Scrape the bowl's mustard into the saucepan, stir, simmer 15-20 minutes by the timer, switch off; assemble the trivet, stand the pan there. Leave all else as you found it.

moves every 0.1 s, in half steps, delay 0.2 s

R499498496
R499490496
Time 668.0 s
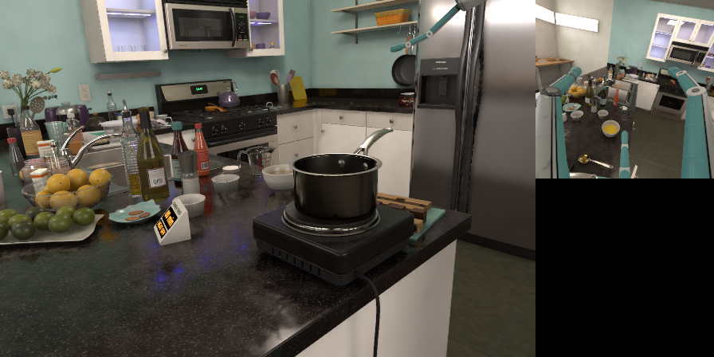C516 R571471489423507563561533571175t500404700i583548700m417548700e691500492

R500476494e501500502
R502456493e497490500
R501440492e493478498
R499430493e495468497
R497428497e495462497
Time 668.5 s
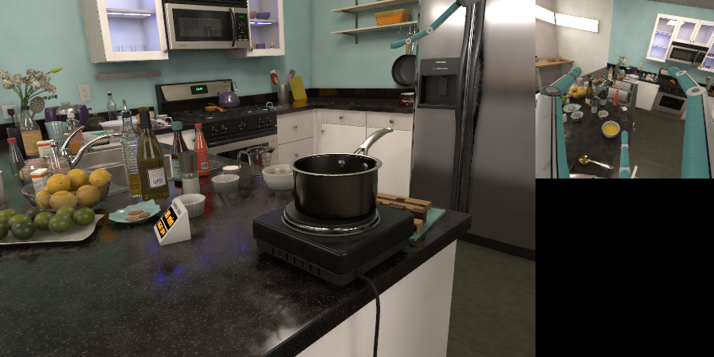C516 R571466489423507563561534572175t500404700i583548700m417548700e689498492

R497432500e500460497
R497442500e503466497
R497456497e504472499
Re504488499
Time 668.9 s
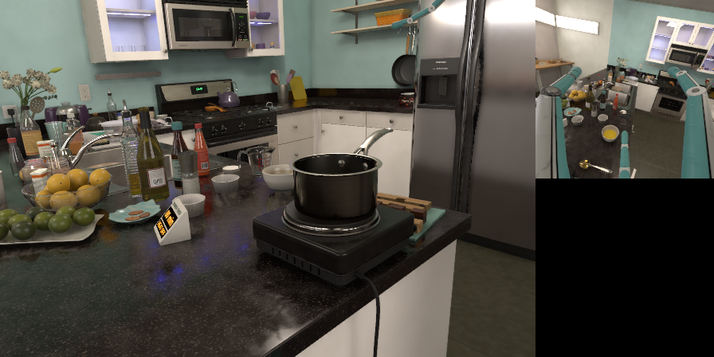C516 R571455489423507563561534571175t500404700i583548700m417548700e688490492

R497490497
Re506508500
hold
hold
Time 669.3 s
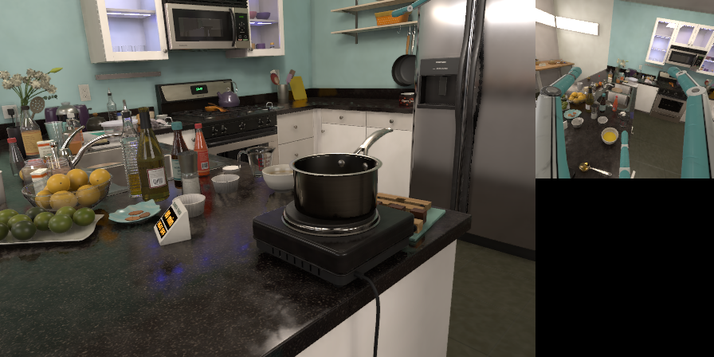C516 R571452489423507563561534571175t500404700i583548700m417548700e687489492

hold
hold
R501500502502500496500
R506510510504504489500
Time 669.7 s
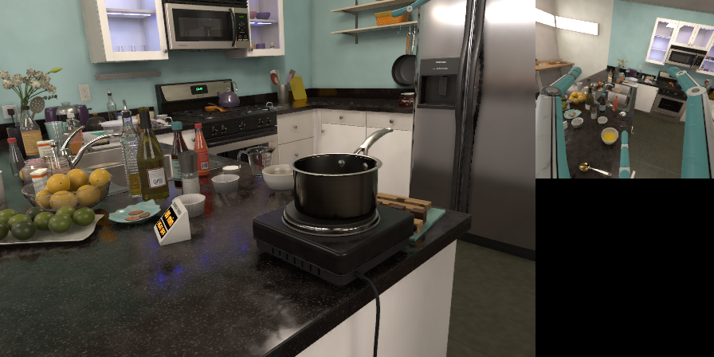C516 R571451489423507563561534571175t500404700i583548700m417548700e687489492

R515524527509506479500
R526540543511510467500
R539556562514512454500
R554568577515512443500
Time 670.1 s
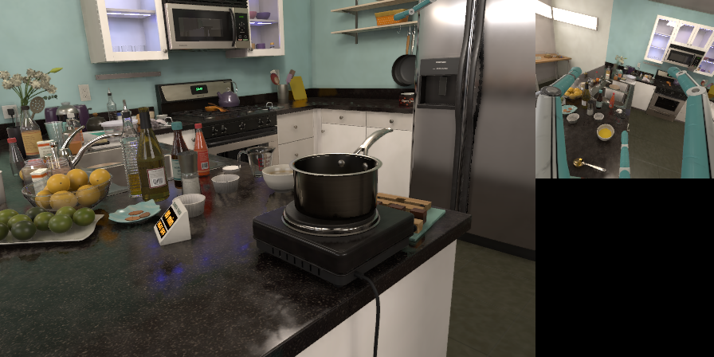C516 R573455493425512566566525571175t500404700i583548700m417548700e690488491

R569582588516510432500
R585592595515510422500
R605600597512506414500
R619606596507502408500
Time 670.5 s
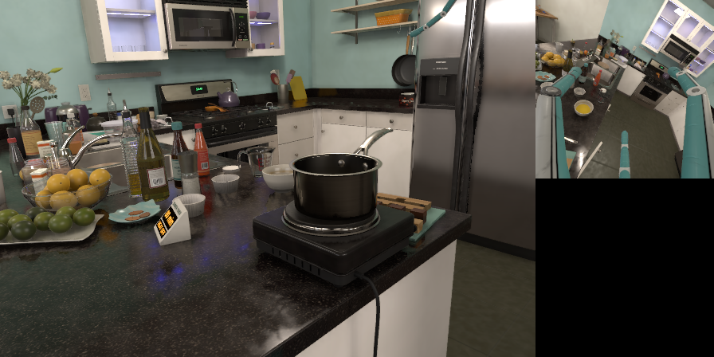C516 R584469508437530572574494567175t500404700i583548700m417548700e700487490

R636608590501496405500
R646608578494492406500
R655604566488486408500
R657600554482480413500e587506466
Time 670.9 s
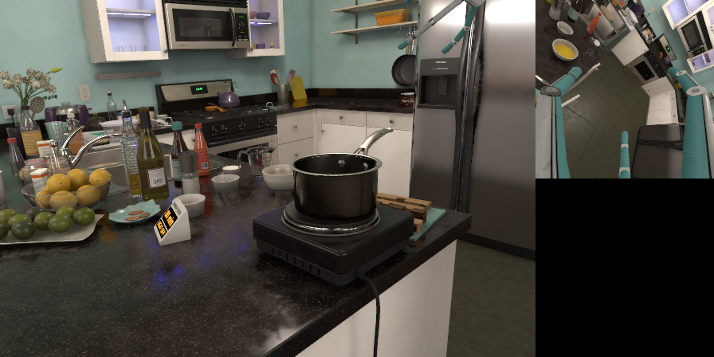C516 R606489523459555573560456567175t500404700i583548700m417548700e713488487

R656592539477476420500e584502463
R648584527475474430500e578504463
R638574515473474439500e571508464
R623562507472474451500e563510466
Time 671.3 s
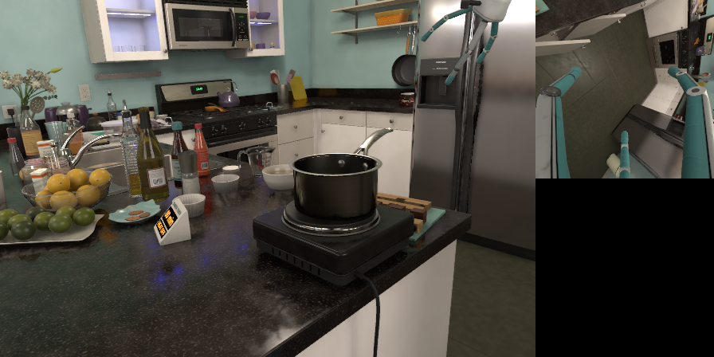C516 R633506531482576562528443578175t500404700i583548700m417548700e726488481

R607552499474476459500e552508469
R586538493477480470500e545508473
R563528491481484477500e534506479
R540516492487490485500
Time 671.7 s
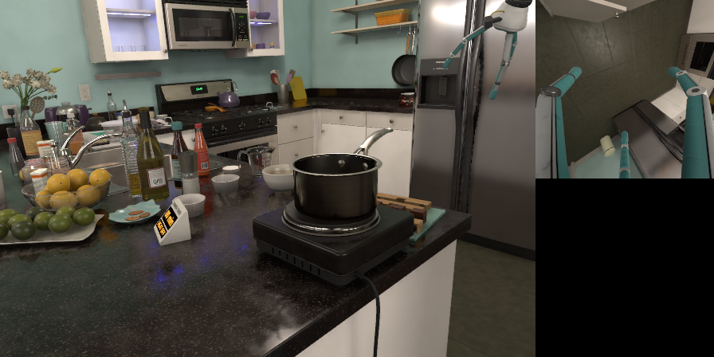C516 R652517531494587548503452588175t500404700i583548700m417548700e735489476

R522508495
R509502495497498497500
hold
hold
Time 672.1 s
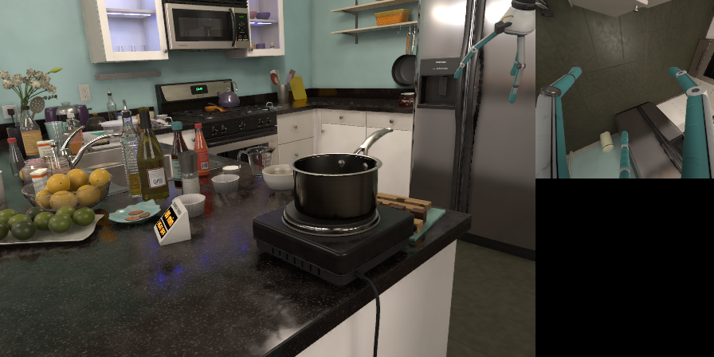C516 R658520530498590543496457590175t500404700i583548700m417548700e737489475

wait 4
R498496494
R498494494
hold
hold
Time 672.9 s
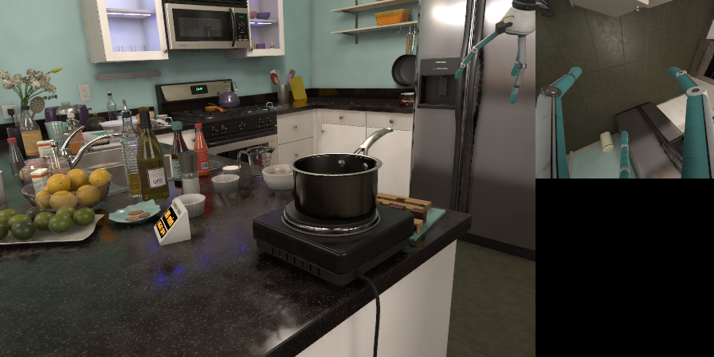C516 R658519530498590543496457590175t500404700i583548700m417548700e737489475

R499496496
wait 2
B500498502
B500492507
B501482515
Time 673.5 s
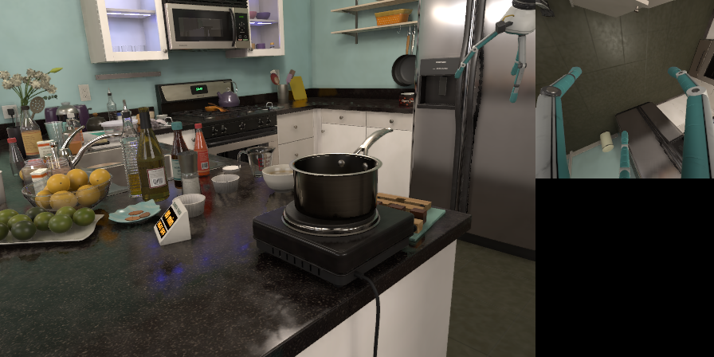C516 R658519530498590543496457590175t500404700i583548700m417548700e737489475

B501472524
B502463532
B502455538
B503449544
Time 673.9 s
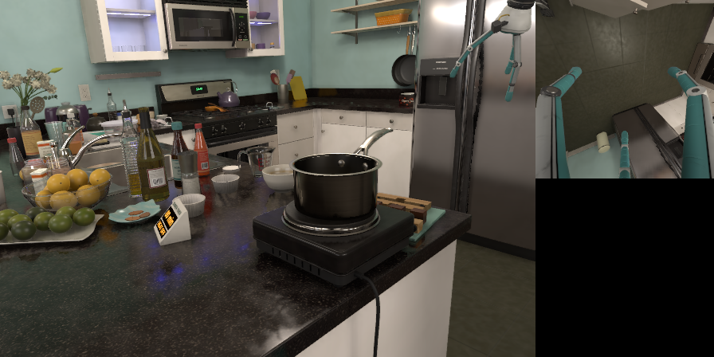C516 R655519535496590543491457590175t500404700i583548700m417548700e739490487

B503444549
B504441552
B504439554
B505438554
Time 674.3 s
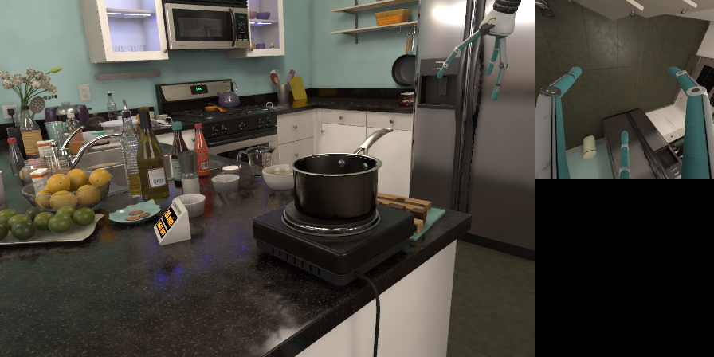C516 R650519550490590542479457588175t500404700i583548700m417548700e738490514

B505439554
B504441552
B504445549
B503449544
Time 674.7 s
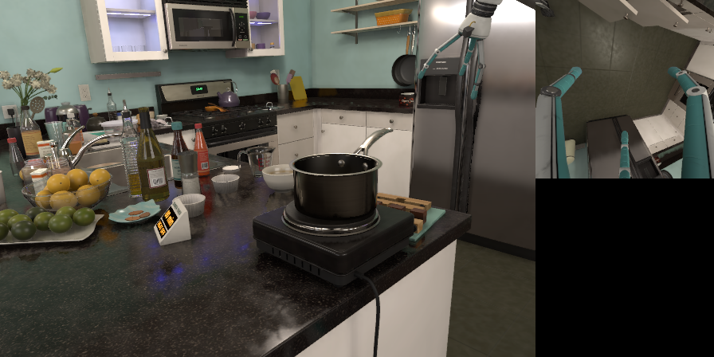C516 R640519566483590539465457583175t500404700i583548700m417548700e732489544

B503456538
B502464532
B501472525
B500481517
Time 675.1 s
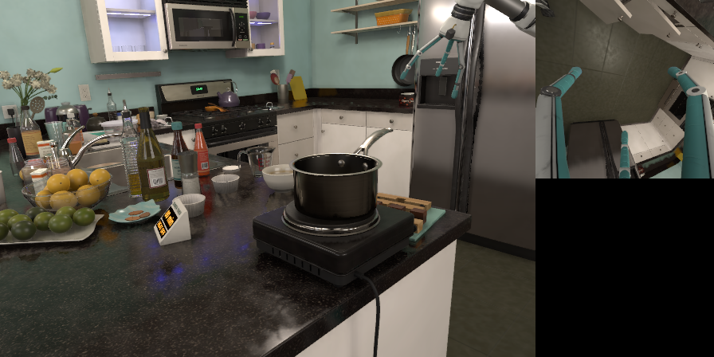C516 R630519577478590537455457578175t500404700i583548700m417548700e724489565

B500491508
B501496505
B501494510
B502488521
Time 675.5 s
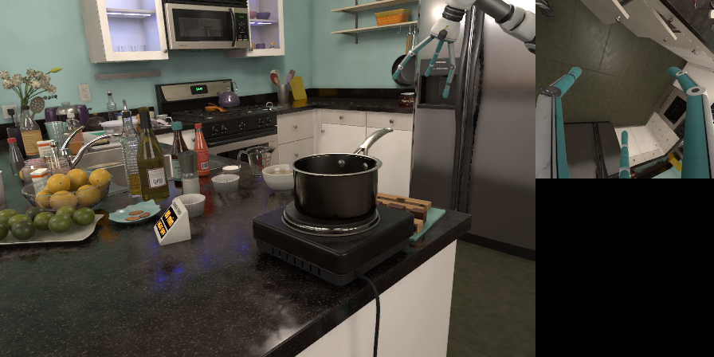C516 R627519580477590536452457576175t500404700i583548700m417548700e721489571

B503481532
B505475541
B507469550
B508465558
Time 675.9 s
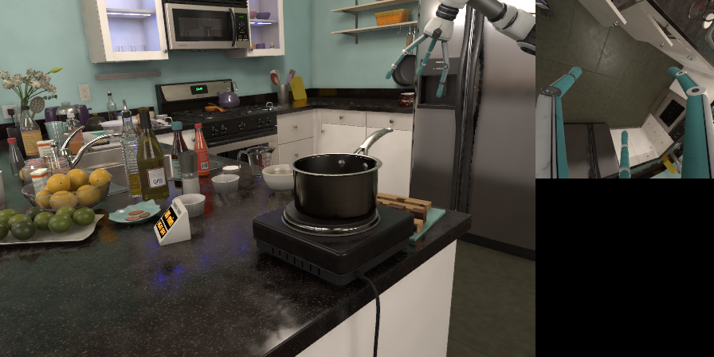C516 R616519578474590535446457572175t500404700i583548700m417548700e711490579

B509462565
B510460571
B511458576
B511456579
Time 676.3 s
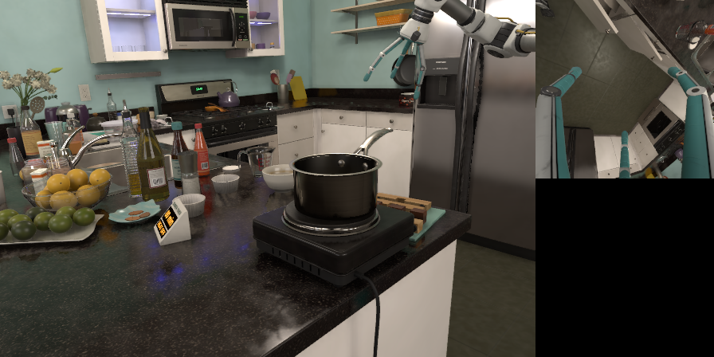C516 R594519579469590529434457562175t500404700i583548700m417548700e686490595

B512454581
B512453582
B512453582
B512454580
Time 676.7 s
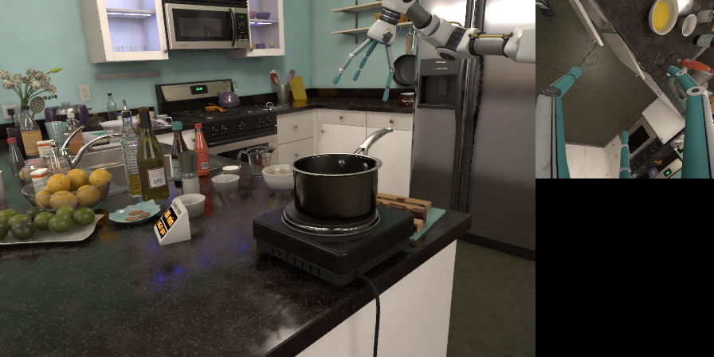C516 R565519569463590521422457545175t500404700i583548700m417548700e649489607

B511456576
B510459572
B509462566
B508466559
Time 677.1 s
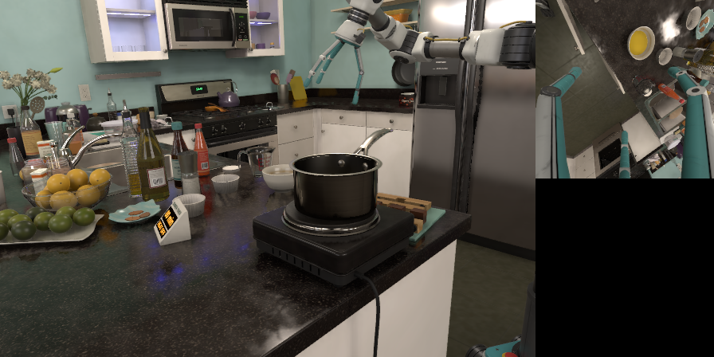C516 R538519554459590512413457526175t500404700i583548700m417548700e612489610

B507470551
B505475543
B504481534
B503487524
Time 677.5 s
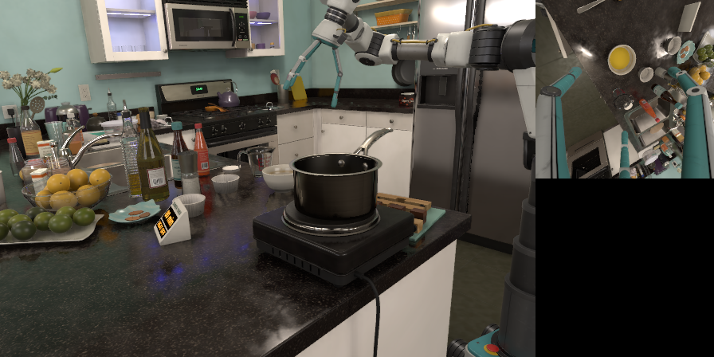C516 R522519539457590505410457511175t500404700i583548700m417548700e586489607

B502493513
hold
hold
hold
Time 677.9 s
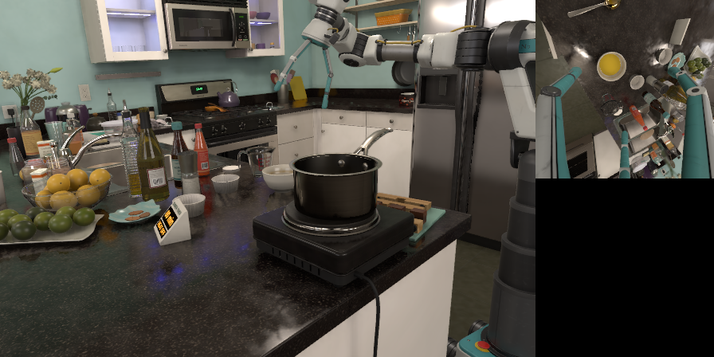C516 R516519533457590502410457505175t500404700i583548700m417548700e579489605

hold
hold
hold
hold
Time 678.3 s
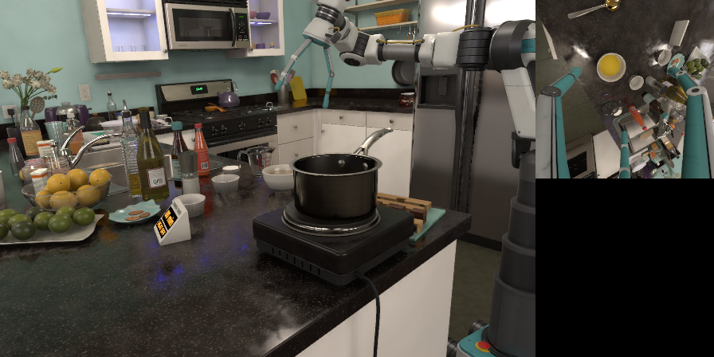C516 R517519533457590502410457505175t500404700i583548700m417548700e579489606

hold
hold
E499500
E484501
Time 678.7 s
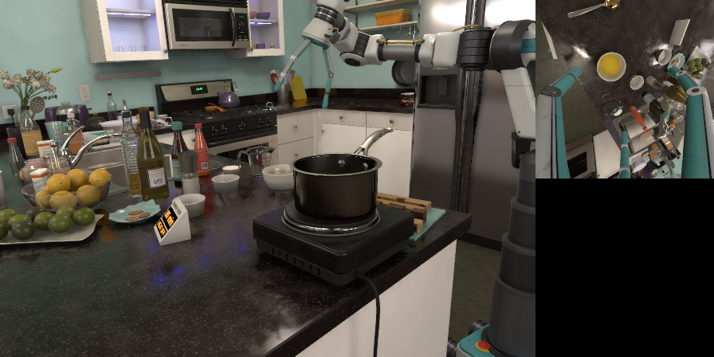C516 R517519533457590502410457505175t500404700i583548700m417548700e579489606

E456502
E422503
E395504
E384504
E393504
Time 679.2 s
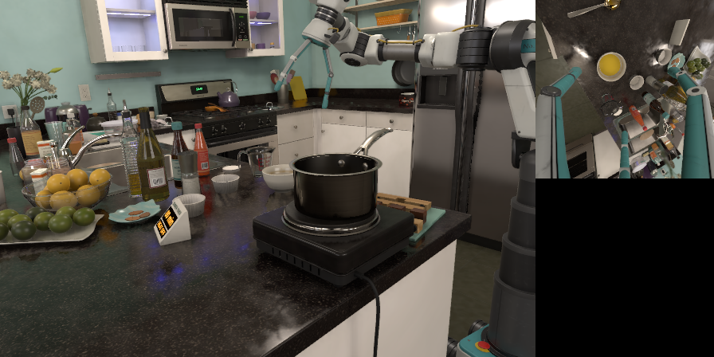C516 R517519533457590502410457505175t500404700i583548700m417548700e579489606

E420503
hold
hold
hold
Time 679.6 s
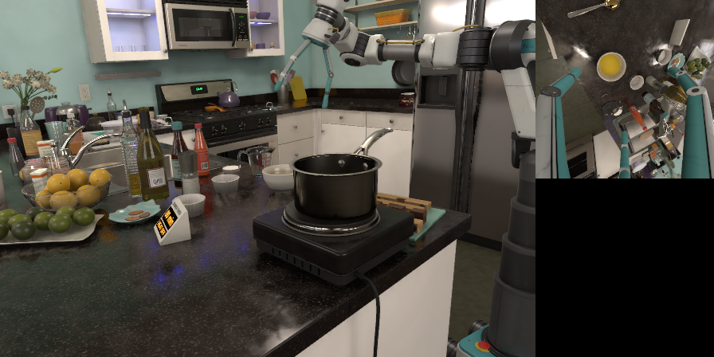C516 R517519533457590502410457505175t500404700i583548700m417548700e579489606

hold
hold
hold
hold
R504510500t500505500i496498500m504498500
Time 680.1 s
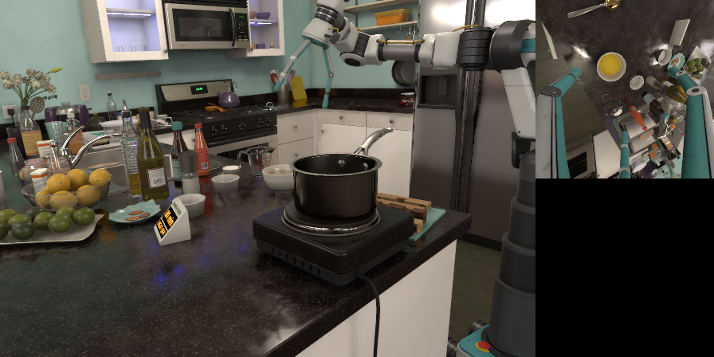C516 R517519533457590502410457505175t500404700i583548700m417548700e579489606

R506528501t500510500i491495500m509495500
R508554501t500512500i490494500m510494500
R510578499t500511500i491494500m509494500
R510598499t500504501i495497501m505497501
R510614501500498500500t500516502i480489503m520489503
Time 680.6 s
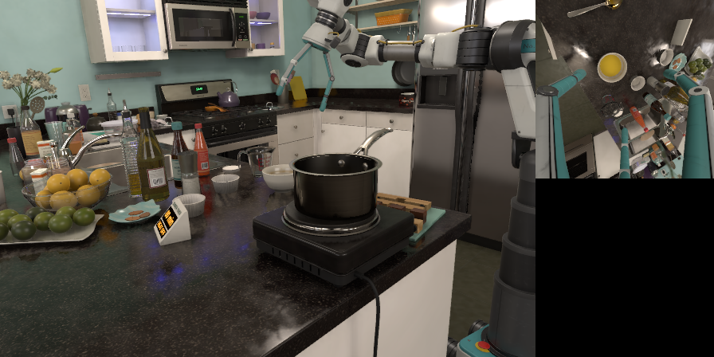C516 R517525533457590502410457505155t500416700i573542700m427542700e581491608

R506622503t500503499i498499499m502499499
R500622502t500509500i488493501m512493501
R488612501t500494499i508505498m492505498
R480598500
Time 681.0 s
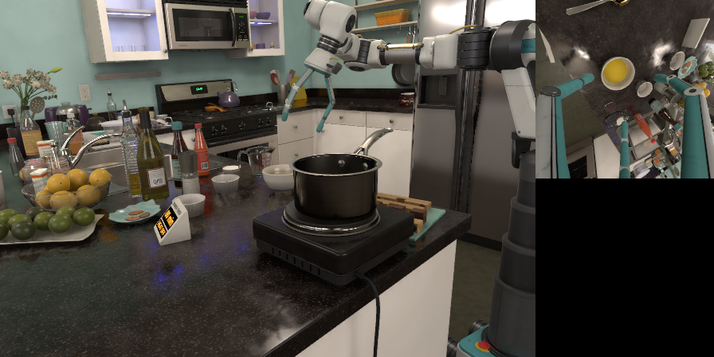C516 R518543534457590502410457504131t500426700i562536701m438536701e584496612

R478576502
R480554500
R490530499
R496514500
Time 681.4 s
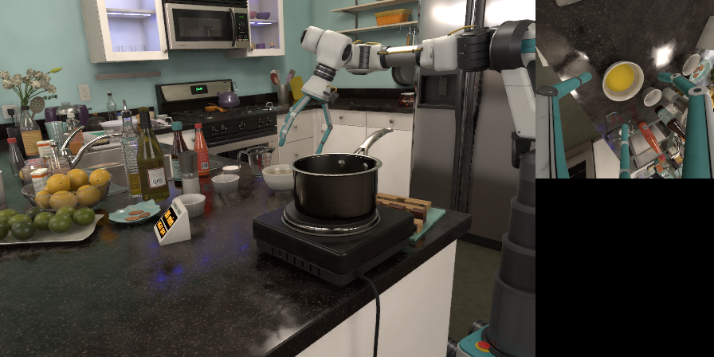C516 R514559534457590502410457504142t500423700i567539700m433539700e585499612

hold
R502498500
hold
hold
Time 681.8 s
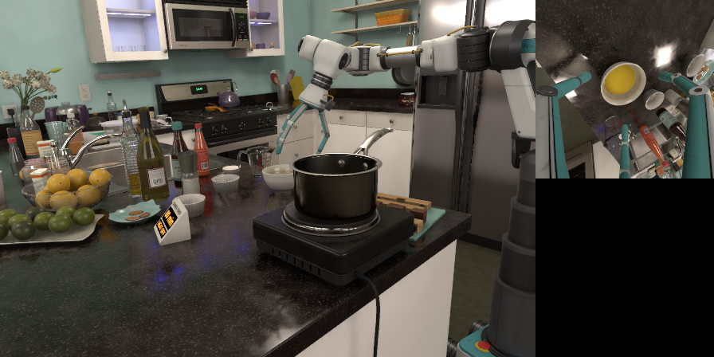C516 R513562534457590502410457504142t500422700i567539700m433539700e585499612

R498506498
R494518499
R484538498
R476554500
R472564499
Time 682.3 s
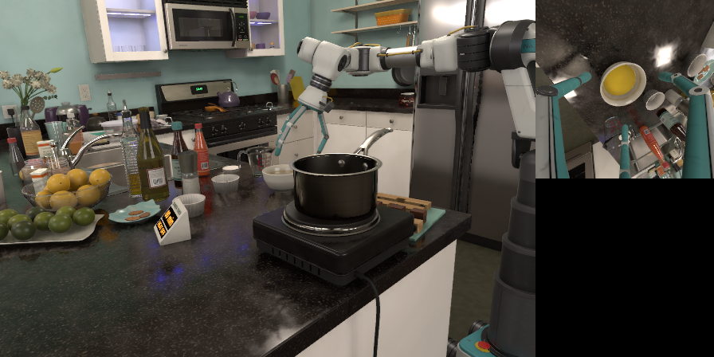C516 R512565534457590502410457504142t500422700i567539700m433539700e584500611

R470568499
R474560499e491510489
R478552500
R484536500
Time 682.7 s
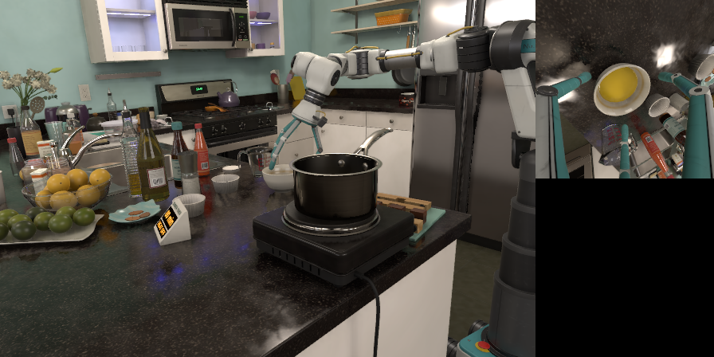C516 R507576534457590502410457504142t500422700i567539700m433539700e582503609

R490524499
R496512500
hold
hold
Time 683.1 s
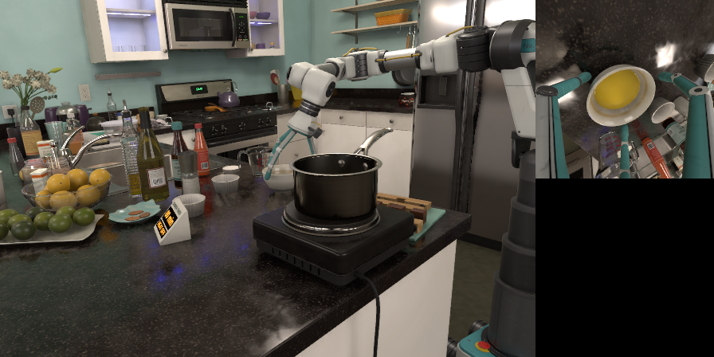C516 R504581534457590502410457504142t500422700i567539700m433539700e581503608

Rt500501500i499499500m501499500
Rt500507500i494496500m506496500
Rt500510500i491494500m509494500
Rt500510500i490494500m510494500
Rt500510500i490495500m510495500
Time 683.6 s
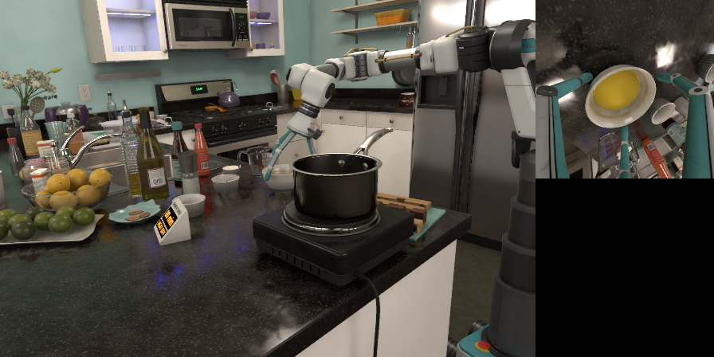C516 R504582534457590502410457504129t500429700i561535700m439535700e581503608

Rt500510500i490495500m510495500
Rt500498500i490494500m501500500
Rt500505500i493496500m508495500
Rt500520499i477486498m525485498
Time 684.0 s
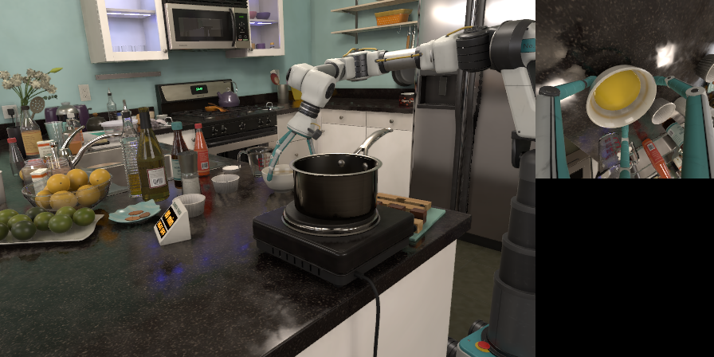C516 R504582534457590502410457504113t500436700i553531700m446532700e581504608

Rt500535497i463479495m542476494
Rt500538496i457476492m546473492
Rt500536496i457475492m545472492
Rm544470492
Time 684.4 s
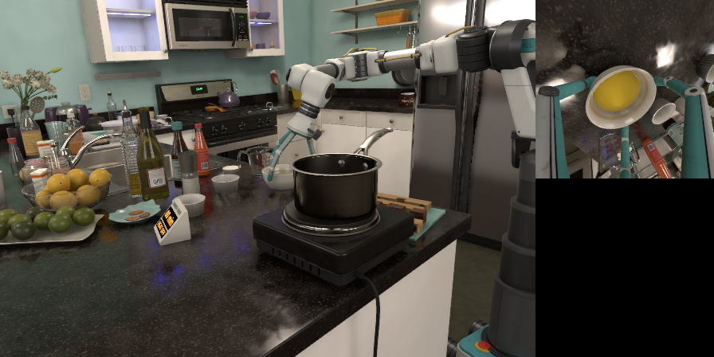C516 R504582534457590502410457504108t500439699i550530699m448532699e581504608

Rt500534497
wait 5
R504492498
hold
Rm544469492
hold
hold
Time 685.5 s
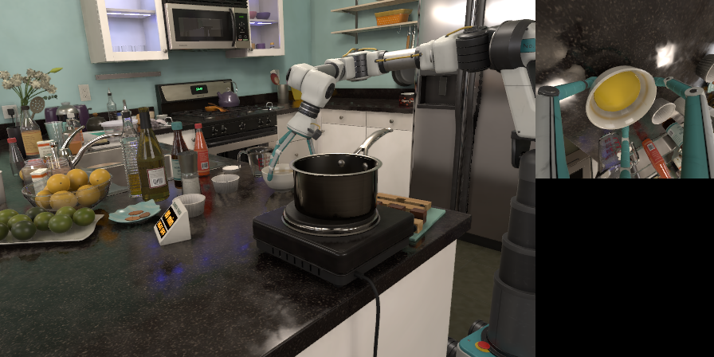C516 R504582534457590502410457504108t500439699i550530699m448532699e581503608

R504486500
R504474500
R504454498
R504438496
R504424484498506498500
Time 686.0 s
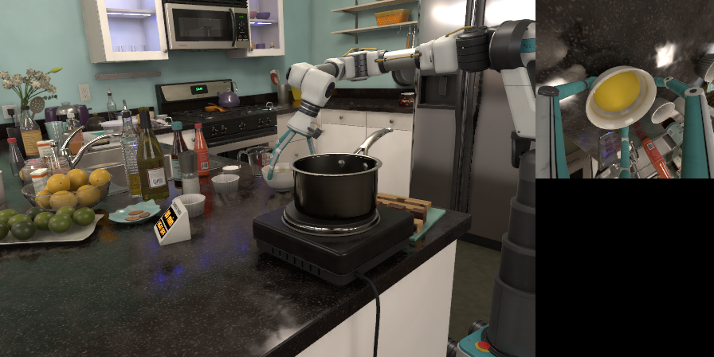C516 R504580534457590502410457504108t500439699i550530699m447531699e582503609

R505418468497514494500
R510418445493524487500
R511420425492532481500m544469492
R513424409490538479500
